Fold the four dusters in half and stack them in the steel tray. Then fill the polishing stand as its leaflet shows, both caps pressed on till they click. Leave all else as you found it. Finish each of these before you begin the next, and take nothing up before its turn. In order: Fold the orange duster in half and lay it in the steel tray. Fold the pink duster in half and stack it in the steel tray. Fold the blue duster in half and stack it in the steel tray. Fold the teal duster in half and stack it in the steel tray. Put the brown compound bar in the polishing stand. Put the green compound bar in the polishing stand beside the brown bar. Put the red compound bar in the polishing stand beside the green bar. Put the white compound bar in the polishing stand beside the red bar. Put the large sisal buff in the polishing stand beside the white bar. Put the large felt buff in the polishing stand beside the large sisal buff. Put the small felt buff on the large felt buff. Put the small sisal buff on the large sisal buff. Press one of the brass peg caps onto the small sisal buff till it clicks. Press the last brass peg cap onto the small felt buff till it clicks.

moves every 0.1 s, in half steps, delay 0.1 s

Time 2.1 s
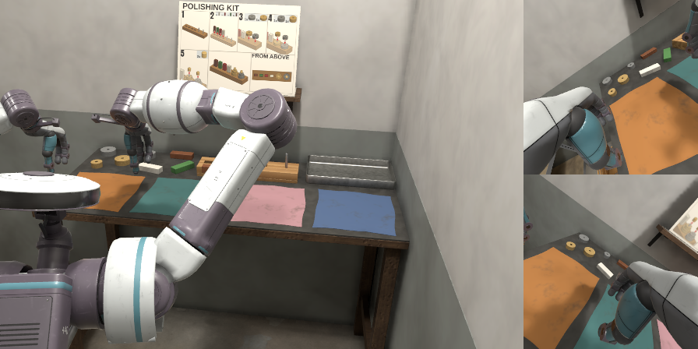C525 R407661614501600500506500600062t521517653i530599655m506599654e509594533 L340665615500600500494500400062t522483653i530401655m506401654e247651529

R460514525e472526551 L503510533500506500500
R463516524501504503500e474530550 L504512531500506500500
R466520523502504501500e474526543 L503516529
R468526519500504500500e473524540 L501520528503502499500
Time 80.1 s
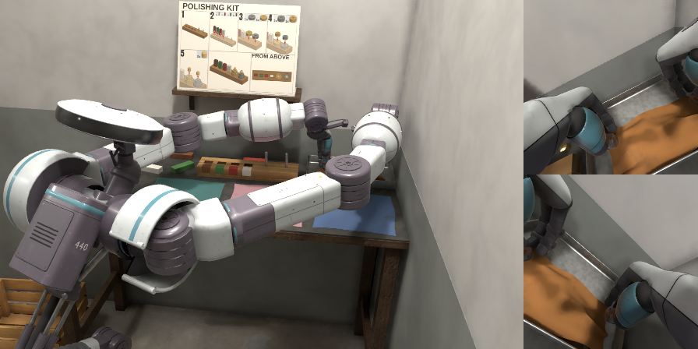C525 R613682663517598491512507599005t522545653i530570655m506571655e562637538 L566683669513599494488495401005t522455653i530430655m506430654e440642633

R500518500 L503512513
R500516500 L500518509
R500514500 L500520504
R500512500 L501518503
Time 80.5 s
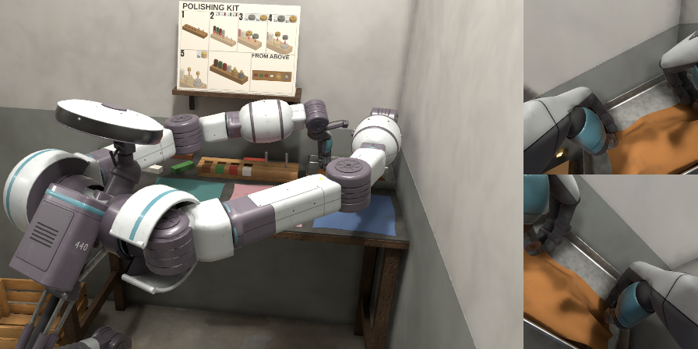C525 R613686663517598491512507599005t522545653i530570655m506571655e562639538 L566685672513599494488495401005t522455653i530430655m506430654e441643633

R500508500 L502514501
L500508500
hold
hold
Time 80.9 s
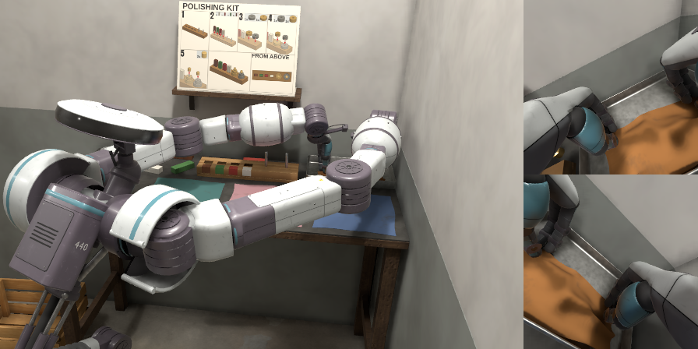C525 R613688663517598491512507599005t522545653i530570655m506571655e562639537 L566688672513599494488495401005t522455653i530430655m506430654e441645633

R500504500i500501500
Ri500501499
L500502500
R500502500 L500504500
Ri501502500
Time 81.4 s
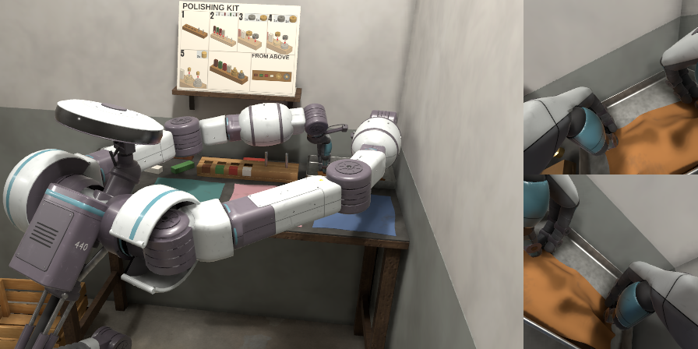C525 R613688663517598491512506599005t522545654i530570654m506571655e562639537 L566688672514599494488495401005t522455653i530430655m506430654e441645633

L502504501m500499500
R502502501
Ri500501501 L500502500m500498501
Ri500500501
R500502500
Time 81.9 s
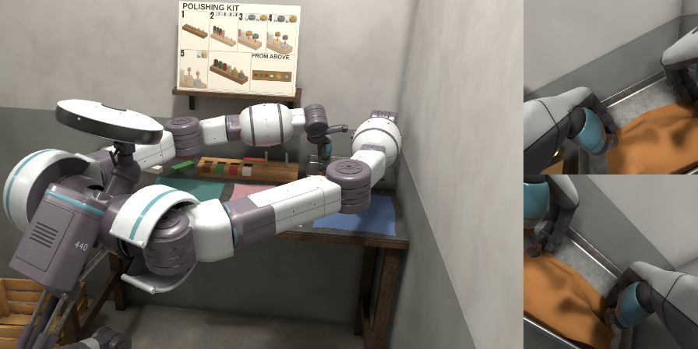C525 R613688663517598491512507599006t522545654i530571654m506571655e562639538 L566688672513599494488495401004t522455653i530430655m506430654e441645633

hold
Ri499501501 Lm500498501
hold
R501504503 L501502503
R503504508 L502502505m500498502
R503504513 L502504510
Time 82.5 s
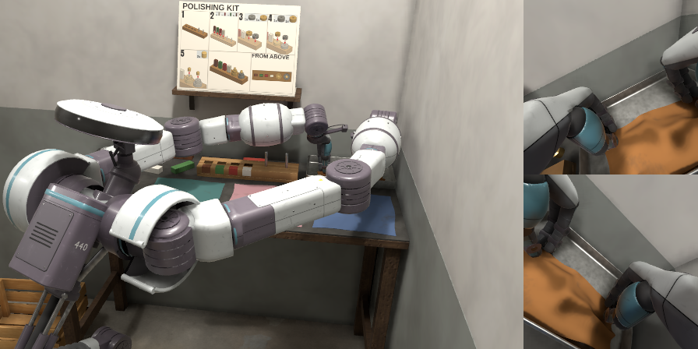C525 R613688664517598492512506599005t522545654i529570655m506571655e562639538 L566688673513599494488495401005t522455653i530430655m506429654e441645633

R502504517 L503504513
R502504517 L503504513
R503504515i501502500 L502504510m499497501
R502504514 L502504510
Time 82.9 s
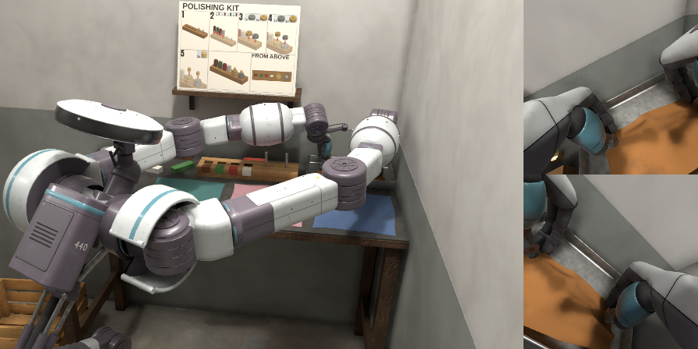C525 R614688667517598491512507599005t522545654i529570655m506571655e560639542 L566688675513599494488495401004t522455653i530430655m506430654e442645632

R503504511 L502504510
R502504505i500503501 L502504510
Lm500496502
hold
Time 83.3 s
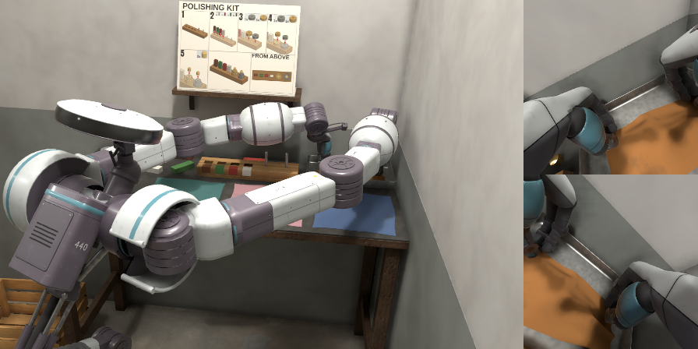C525 R614688668517598491512507599005t522545654i530570654m506571655e559640545 L567688677513599494488495401004t522455653i530430655m505430654e442645632

hold
L502504501
Re502524505 L503502504
L503498508
L503496508
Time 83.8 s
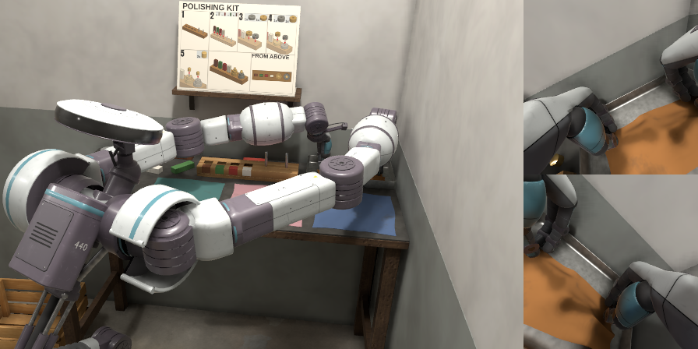C525 R614688668517598492512506599006t522545654i530572655m506571655e559641545 L567688677513599494488495401005t522455653i530430655m506429655e442645632

L502496505
Lm500501499
Lm500502499
Lm500503499
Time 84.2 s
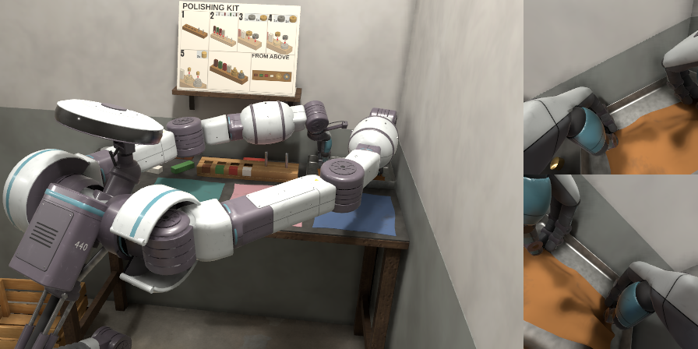C525 R614688669517598492512506599006t522545654i530571655m506571655e559642545 L567687678513599494488495401006t522455653i530430655m505427655e443644631

hold
Ri500501500
R500504500500500500500 L501500498502500501500
R501502498 L499498497504500500500
R500500496503500499500 L500492496507498499500
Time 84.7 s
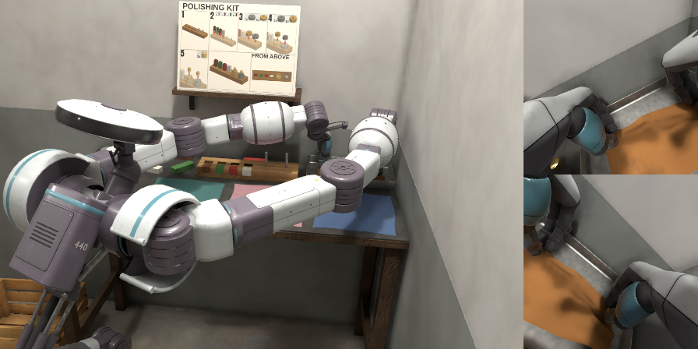C525 R614688669517598492512506599006t522545654i530571654m506571655e559643545 L567687678513599495488496401005t522455653i530430655m505429655e443644631

R501496494504500500500 L499490493510498498500
R501494494506498501500 L500490487512498499500
R499494493507498499500i500499500 L497492487513498500500
R498496495509498500500 L497494487513500500500
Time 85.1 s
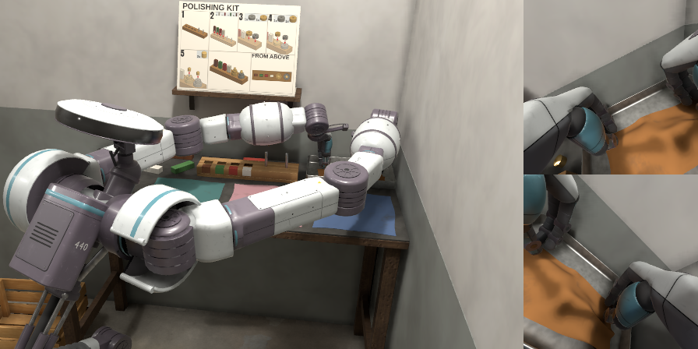C525 R614687668517598495512503599006t522545654i530572655m506571655e561643541 L567685676514599503490504401005t522455653i530430655m505429655e441644632

R502498496512498499500 L497498487510500498500
R501500498513498500500 L498502486507498499500
R499500497514498498500 L499504484507498499500
R500500496514498498500 L500502482507498499500
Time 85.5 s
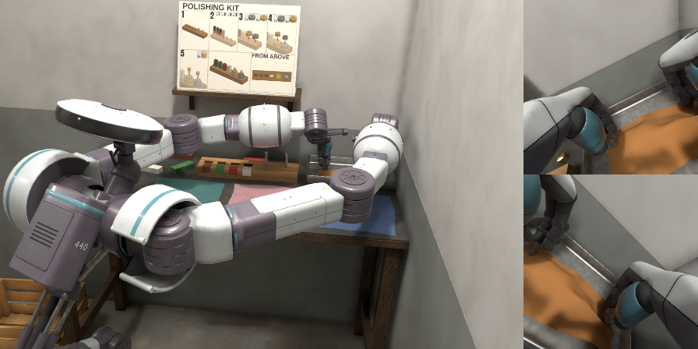C525 R614687667518598504510494599006t522545654i530571655m506571655e564645535 L566685674515598510491512401005t522455653i530430655m505429655e439643634

R500500496514498498500 L498502481507500499500
R500502500512498499500 L499506484506500501500
R501506503509498500500 L497510487
R500508504 L498514490e497498501
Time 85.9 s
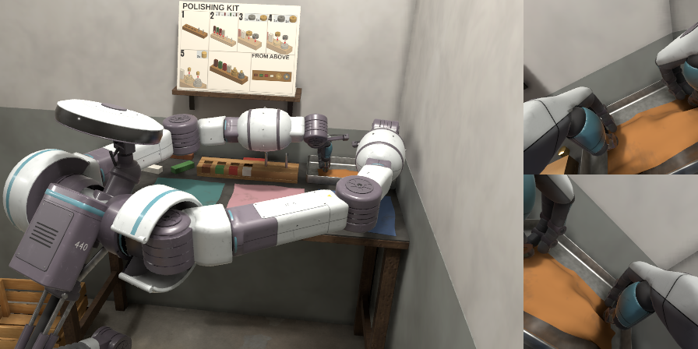C525 R614687667519597513509485598006t522545654i530571655m506571655e567647528 L566685670515598516491517402005t522455653i530430655m505429655e439644634

R500510504 L498516495500500500500
R500506504 L499510497
hold
hold
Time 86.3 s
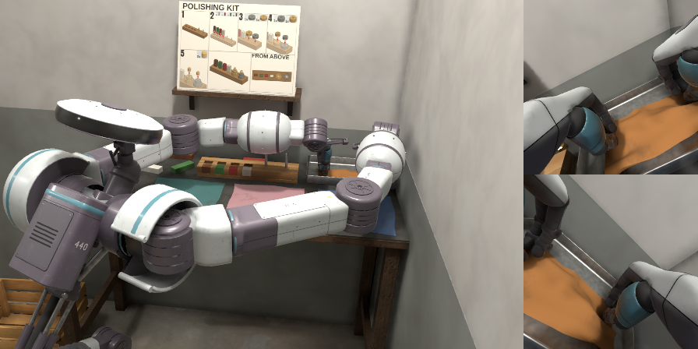C525 R614688668519597515508483598005t522545653i530571655m506571655e567648528 L566688669515598516491517402005t522455653i530430655m505429655e439644635

hold
hold
hold
L502502501t499500500
L502504501
Rt499500500
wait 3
Lt500501500
hold
Rt501499500
hold
R501504503 L501504503
R501504507 L500504509t500501501
R501502512t500499500 L502502514
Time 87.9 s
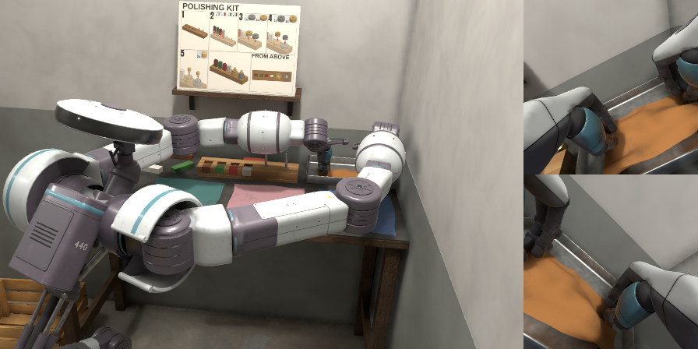C525 R614688668519597515508484598005t521546653i530571655m506571655e567648528 L566688669515598516491517402004t521454653i530430655m505429655e439644635

R502502514 L502502517
R503502513 L502502514t500501500
R503502513t501499500 L503502513
R503502513 L502502514
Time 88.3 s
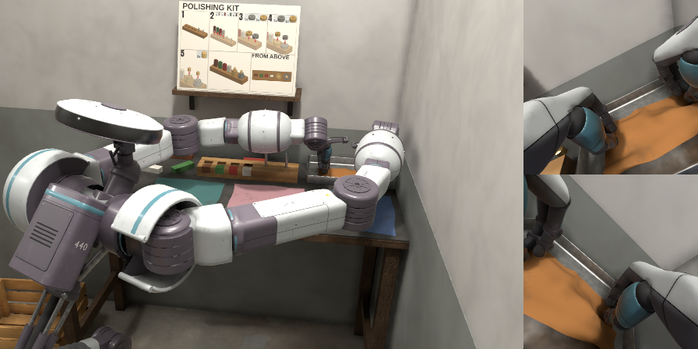C525 R614688671519597515508484598006t521545653i530571655m506571655e566648531 L566688672515598515491517402005t521455654i530430655m505429655e439644634

R502502514 L503502515
R503502513 L502500514
R503502513 L502500514
R500500513 L502500514
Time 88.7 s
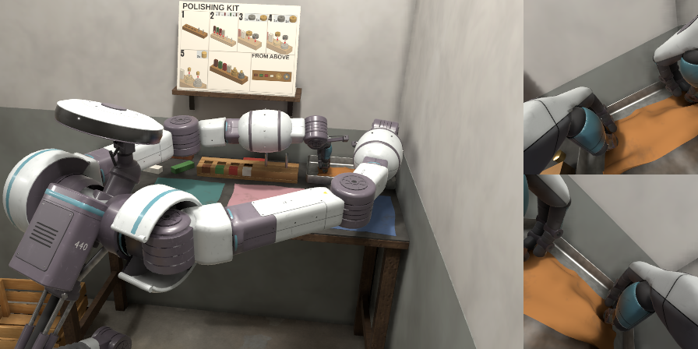C525 R614688673519597515508484598006t522545653i530571655m506571655e564648535 L566688675515598515491517402005t521455653i530430655m505429655e439645634

R500502513 L502502514
R503502513t500501500 L503502513t500499500
R503502513 L503502513
R502502510 L503502513
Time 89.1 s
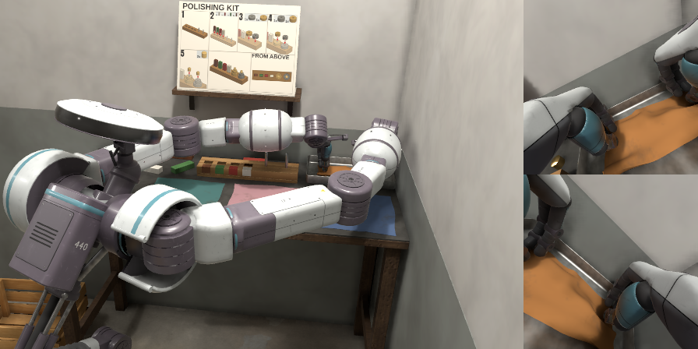C525 R615688676519597515508484598006t522545653i530571655m506571655e563648538 L567688678515598516491517402005t521455653i530430655m505429655e440645634

hold
R501500503 L501502503
hold
Rt500500501
